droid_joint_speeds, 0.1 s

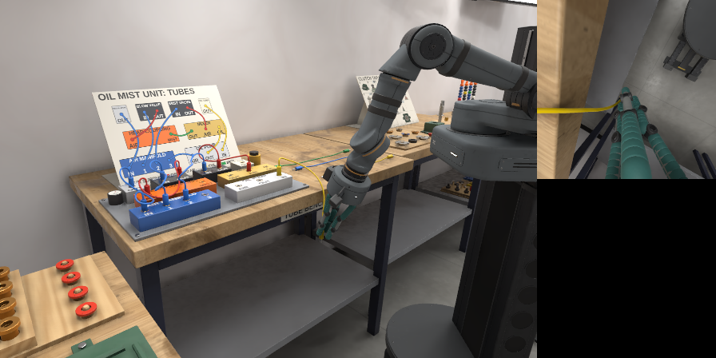R joints -108 107 61 102 -97 15 161, 466 86 713, 29 -22 -93, -92 -32 -21, 15. Torso joints 717. Base. Camera 566 995 1184, 6 -94 -33, -100 -7 0

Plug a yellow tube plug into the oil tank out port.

[0.71, -0.67, -0.97, 0.94, 0.10, -0.01, -0.13, 1.00, -0.008, 0.000, 0.000, 0.00]
